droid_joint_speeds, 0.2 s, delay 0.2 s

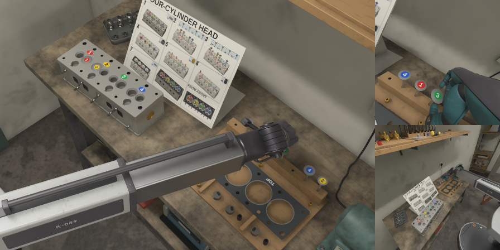R joints 7 85 254 28 -56 -28, 869 -8 104, -5 20 -98, 97 26 0, 22, tips 16 20 106, 17 76 105, 6 36 86, -8 31 78, -18 33 70. Torso joints 708. Base. Camera 266 -555 1274, 29 51 -81, 87 -50 0

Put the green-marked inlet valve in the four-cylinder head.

[0.00, 0.00, 0.000, 0.00, 0.00, 0.00, 0.83, 0.003, 0.011, -0.004, 0.005, -0.016, -0.002, 0.000, 0.000, 0.000, 0.000, 0.000, 0.000, 0.000, 0.000, 0.000, 0.000, 0.000, 0.000, 0.00]
